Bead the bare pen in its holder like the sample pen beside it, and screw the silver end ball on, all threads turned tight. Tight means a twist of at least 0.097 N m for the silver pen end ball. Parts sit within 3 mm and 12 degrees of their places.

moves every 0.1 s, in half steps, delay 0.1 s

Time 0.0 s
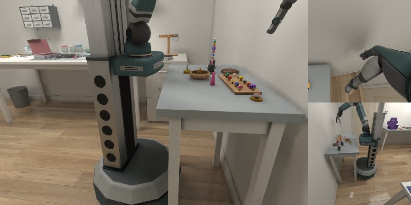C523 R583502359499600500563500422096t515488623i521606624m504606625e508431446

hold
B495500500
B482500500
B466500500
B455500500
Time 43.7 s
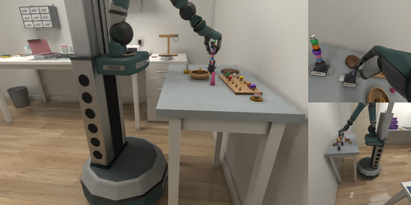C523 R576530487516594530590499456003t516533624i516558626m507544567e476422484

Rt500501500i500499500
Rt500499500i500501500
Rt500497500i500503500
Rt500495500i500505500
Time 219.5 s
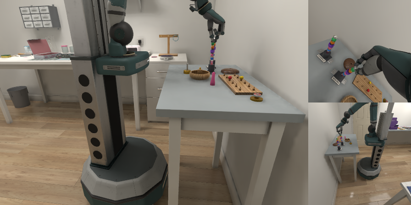C523 R576515488500600500600500500000t508539625i522556626m506544575e470421484

Rt507503499i496496499
Rt508503499i497496499
hold
Rt504496500i498504500
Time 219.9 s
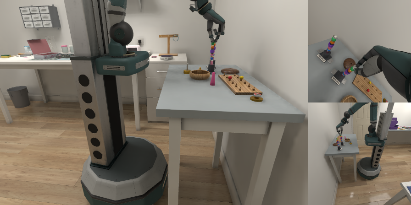C523 R576516488500600500600500500000t512539624i517556626m506544575e470421484

Rt503493501i498507501
Rt503492501i498508501
Rt500495500i502505500
Rt494499500i507501500
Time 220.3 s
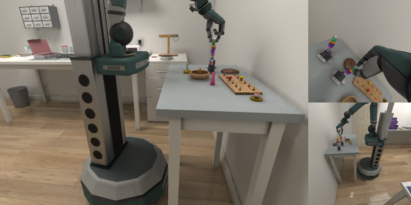C523 R576515488500600500600500500006t515532625i515562626m506544575e470421484

Rt489503500i511497500
Rt488506500i510495500
Rt493507500i505494500
Rt500507499i500493499
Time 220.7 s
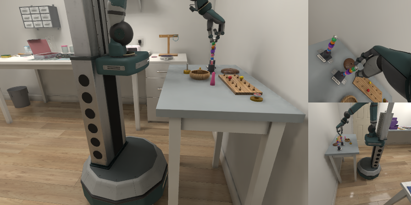C523 R576515488500600500600500500003t503534625i527560626m506544575e470421484

Rt506508499i497492498
Rt507507499i496493498
Rt506503500i497496499
Ri497497499
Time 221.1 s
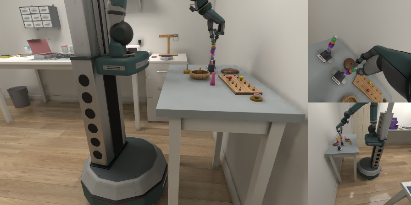C523 R576515488500600500600500500000t506540625i525555626m506544575e470421484

Rt506502500i496497499
Rt507502499
Rt508503499i496497498
Rt508504498i496496498
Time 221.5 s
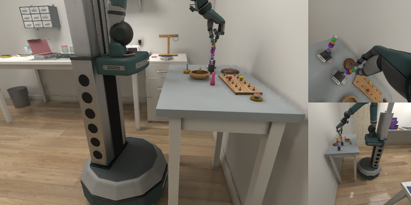C523 R576515488500600500600500500000t508537625i522557626m506544575e470421484

Rt508505498i496496498
Rt507505498
hold
Rt503496500i498504500
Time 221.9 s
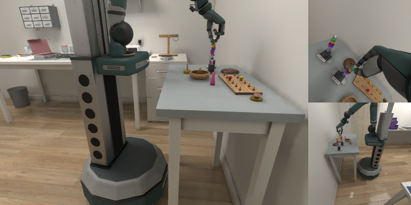C523 R576516488500600500600500500000t513537624i517557626m506544575e470421484

Rt502493501i498507501
Rt501493501i499506501
Rt496497500i504503500
Rt491501500i510499500
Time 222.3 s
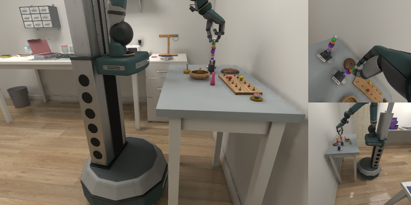C523 R576515488500600500600500500007t515531625i515563626m506544575e470421484

Rt488505500i511496500
Rt491507500i508494500
Rt497507500i502494499
Rt504508500i498493499
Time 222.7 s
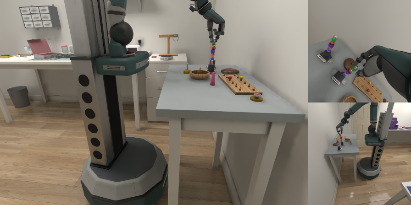C523 R576515488500600500600500500001t502536625i527559626m506544575e470421484

Rt507508499i496492498
Rt507504499i497495499
Ri497497499
Rt506502500i497497499
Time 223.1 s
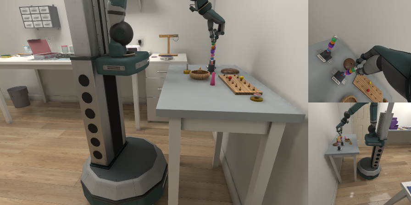C523 R576515488500600500600500500000t506539625i525555626m506544575e470421484

Rt506503499i496497498
Rt507503499i496497498
Rt508504498i496497498
R500500500t509504499i496496499
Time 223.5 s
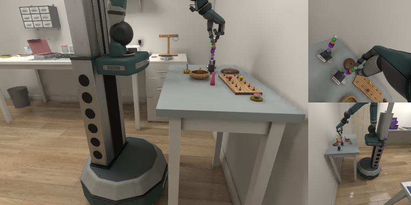C523 R576516488500600500600500500000t508537625i521557626m506544575e470421484

Ri497496499
Rt506505499
Rt503497500i498503500
Rt503494500i498506500
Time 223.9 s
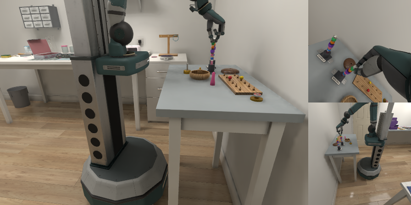C523 R576516488500600500600500500000t513537625i517557626m506544575e470421484

Rt503493500i499507500
Rt498496500i502504500
Rt492500500i507501500
Rt488504500i511497500
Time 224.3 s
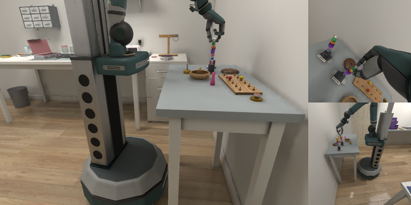C523 R576516488500600500600500500008t514531625i517563626m506544575e470421484

Rt489506500i510494500
Rt495507500i505494500
Rt501507499i499493499
Rt506508500i496492499
